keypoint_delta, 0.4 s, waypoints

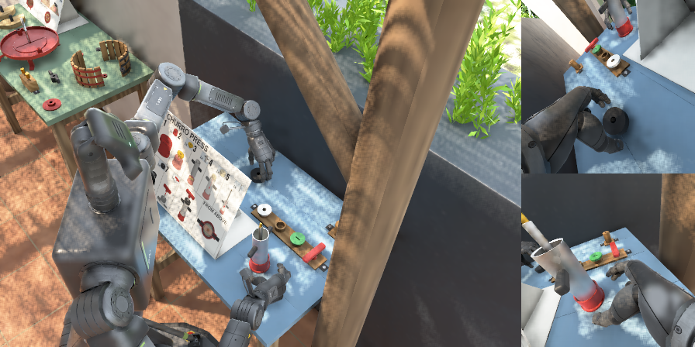R 41 1313 805, -24 58 78, 96 1 28, 79, tips 15 0 125, 23 94 126, 6 94 126, -10 40 66, -22 40 59. L 19 1316 1226, -1 100 0, -53 0 85, 77, tips 15 -1 124, 24 -92 126, 6 -92 125, -10 -40 66, -21 -38 59. Base. Camera 1352, 2 74 68, 100 -2 0

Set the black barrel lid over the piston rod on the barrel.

R500500500504500501496500499t500499500i500500500m500500500r500500500l500500499 L500515500497501503502501496t500500500i500500500m500500500r500500500l500500499 B500500500
